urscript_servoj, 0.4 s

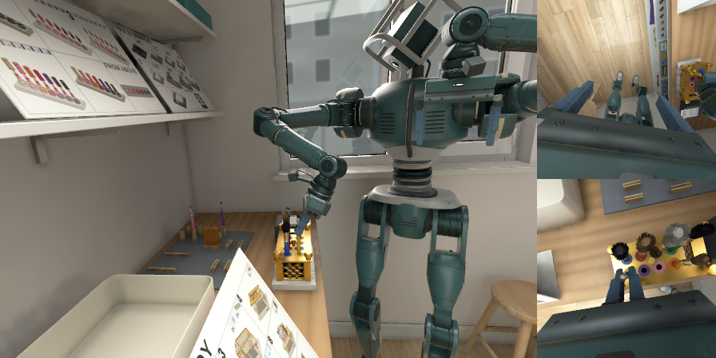R joints 91 40 -116 114 -118 89 -36, 427 -242 170, 20 -43 -88, -90 -44 1, 9. L joints 110 34 -85 105 -69 101 -106, 402 112 432, 0 0 -100, 0 -100 0, 110. Torso joints 486. Base. Camera 1093 108 517, -81 -54 -24, -54 84 -6
servoj([1.5810, 0.6997, -2.0161, 1.9900, -2.0553, 1.5610, -0.6345]) # right
rq_move(233) # right
servoj([1.9253, 0.5988, -1.4834, 1.8318, -1.2086, 1.7651, -1.8584]) # left
rq_move(0) # left
set_torso([0.486])
set_base([0.000, 0.000, 0.0000])

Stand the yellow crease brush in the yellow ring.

servoj([1.5337, 0.6845, -2.0361, 1.9575, -2.1005, 1.5266, -0.6190]) # right
rq_move(255) # right
set_base([0.000, 0.000, -0.0001])
